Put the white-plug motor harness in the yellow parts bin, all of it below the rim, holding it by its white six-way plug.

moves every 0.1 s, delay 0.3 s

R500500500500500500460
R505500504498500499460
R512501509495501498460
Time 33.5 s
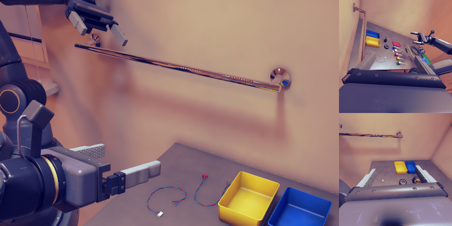C528 R488579363564528572577484438110e399540375 L465562467549533419431459441110e359545528

R520504515492503496500
R527507521490504495500
R529510524489506495460
R529513525489508495460
R525515524492510496460
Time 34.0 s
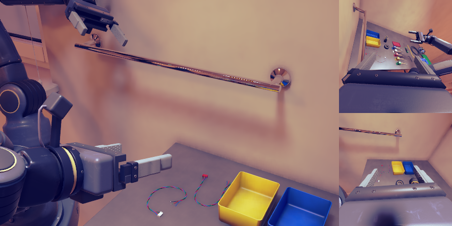C528 R495580368567532568575476438093e398540375 L465563467549534419431459441110e359545528

R521516522494512497460
R517518519497514499460
R513518517499516501467
R510518515501517503500
R508519514502517504500
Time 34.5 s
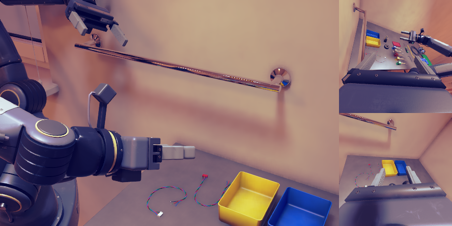C528 R509588381579536549561461431051e394541377 L465563467549534419431459441110e359545528

R506519512504517505500
R504518511505517505500
R503518510505517506500
R501518509505517506500
R500518508505516507500
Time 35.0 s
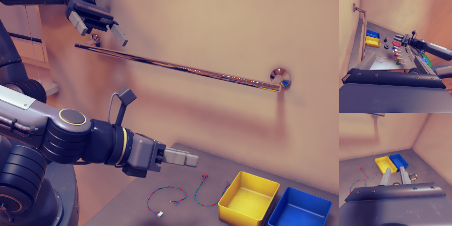C528 R514598388588541524539468414026e392542377 L465563467549534419431459441110e359545528

R499518508506516507500
R499517507506516507500
R498517508506516507500
R496518507506516508500
R496517507506515508500
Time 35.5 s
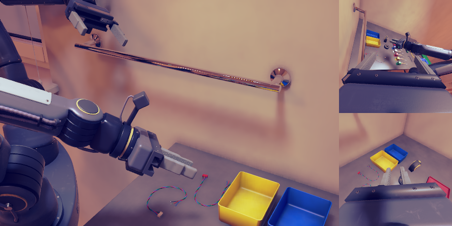C528 R515608393587550502513481403026e398542371 L465563467549534419431459441110e359545528

R495518507507515508500
R494519507507514508500
R492519508507514509500
R491520508507514509500
R490521509506514510500
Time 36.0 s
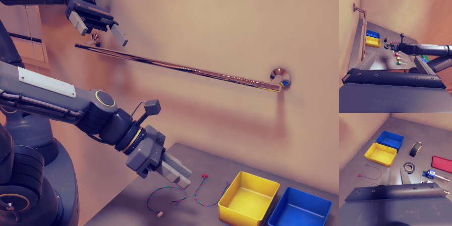C528 R513618397576563485486493401026e411539370 L465563467549534419431459441110e359545528

R488523509506514510500
R486524509507513510500
R484525509507512511500
R482524509506510511500 L499499500
R482523508505509510500
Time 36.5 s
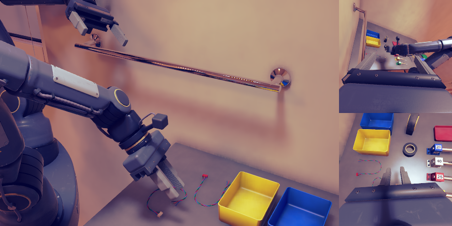C528 R507630402558578476461500408026e427537372 L465563467549534419431459441110e359545528

R484518506504507508500
R487512504502504506500
R491507502501502503500
hold
R499500500
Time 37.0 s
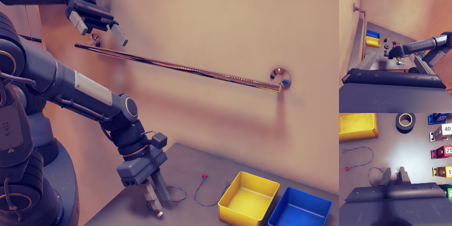C528 R498642406539589475446500416026e438538375 L465562467549534419431459441110e359545528

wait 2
R500501499
R501502499
R502503498
R502504498
R502504498
R502503498
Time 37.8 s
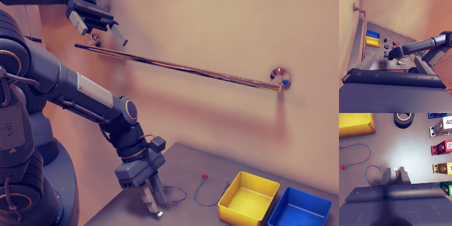C528 R497644406537590475445500416026e440538375 L465562467549534419431459441110e359545528

R502503498
R501504498
R501504499
R500504500
R499504500
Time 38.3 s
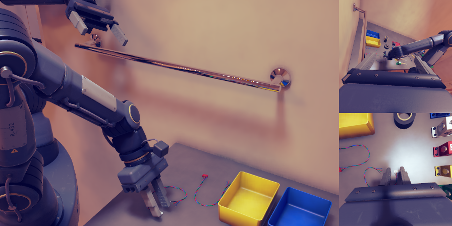C528 R499646405537590476445500417026e442539376 L465562467549534419431459441110e359545528

R499503500
R500503500
R499500500
hold
hold
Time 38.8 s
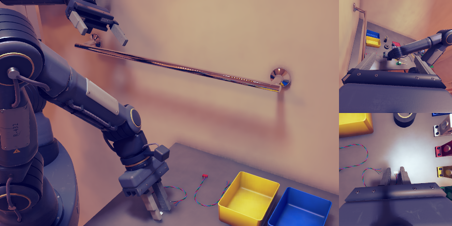C528 R499648405537590475445500417026e445539376 L465562467549534419431459441110e359545528

hold
hold
hold
R500500500500500500484
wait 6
R499500499500500501500
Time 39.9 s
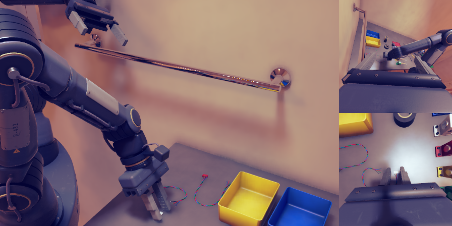C528 R499648405537590475445500417025e445539376 L465562467549534419431459441110e359545528

hold
R499500499500500500496
hold
hold
R500493500
